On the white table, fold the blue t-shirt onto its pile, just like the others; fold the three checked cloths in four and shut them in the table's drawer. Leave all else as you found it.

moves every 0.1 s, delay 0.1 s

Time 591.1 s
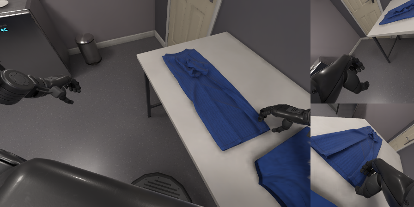C555 R622640319500600500446500584046t515517624i521577625m504578625r487578622l472580609e625593224 L416616339502600509482509402040t515481625i521426625m504426626r488425622l472423609e386504278 E515554

R500500500
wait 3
L500500501500499499500
L500500503501498499500
L500500504502497498500
L500500506503495496500
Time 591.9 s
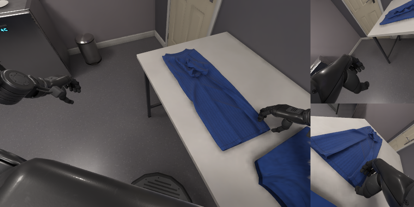C555 R622640319500600500446500584046t515517624i521577625m504578625r487578622l472580609e625593224 L416616340503600509484510402040t515481625i521426625m504426626r488425622l472423609e385505278 E515554

L499501507504493495500e487515493
L499501509505492494500e485519492
L499502510505491494500e484522492
L500503511506489493500
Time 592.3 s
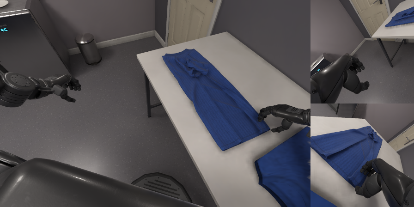C555 R622640319500600500446500584046t515517624i521577625m504578625r487578622l472580609e625593224 L416616343508599515493515401040t515481625i521426625m504426626r488425622l472423609e381510276 E515554

L501505511506488492500
L502506512505487491500e484533494
L503507513504486490500e484538494
L506510512504485489500e485542496
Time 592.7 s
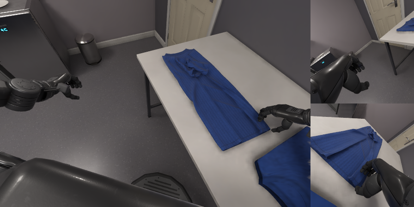C555 R622640319500600500446500584046t515517624i521577625m504578625r487578622l472580609e625593224 L417618348516596524511523403040t515481625i521426625m504426626r488425622l472423609e375521273 E515554

L509512511503485489500e488546498
L513514512502485488500e492549502
L518516511500485488500e496550506
L524517510498485488500
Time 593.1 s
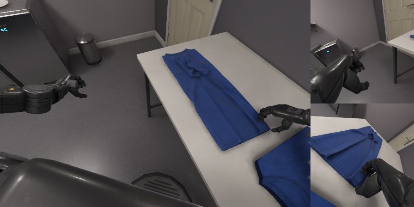C555 R622640319500600500446500584046t515517624i521577625m504578625r487578622l472580609e626593224 L421623353525591532535523409040t515481625i521426625m504426626r488425622l472423609e370539272 E515554

L531518509497486488500
L537518507495488488500e510555515
L545518506493490488500e516554520
L553515504492492488500e522550525
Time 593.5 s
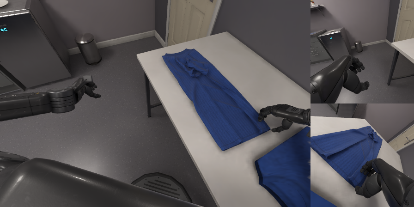C555 R622640319500600500446500584046t515517624i521577625m504578625r487578622l472580609e626593224 L433630356534588534555511417040t515481625i521426625m504426626r488425622l472423609e371562276 E515554

L559513500490495489500e528549527
L565508497489497490500e534545530
L572504494488500492500e541542533
L575498490488503494500e546535535
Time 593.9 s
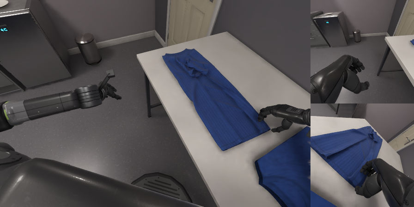C555 R622640319500600500446500584046t515517624i521577625m504578625r487578622l472580609e625593224 L457635356545586525562491422040t515481625i521426625m504426626r488425622l472423609e382581287 E515554

L577492485488506495500e550529536
L578490480489509497500e554524535
L573493479491512500500e557519531
R500498500500499500500 L571500478493514503500e560516527
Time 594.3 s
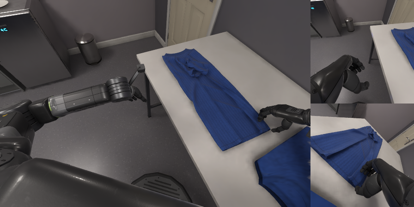C555 R621640319500600500446500584046t515517624i521577625m504578625r487578622l472580609e625593224 L488634350552585508555474421040t515481625i521426625m504426626r488425622l472423609e402594302 E515554

L568506477495516506500e561514522
L565506476498517507500e561510518
L562503474499517507500e560506514
L560499471501517507500e560502511
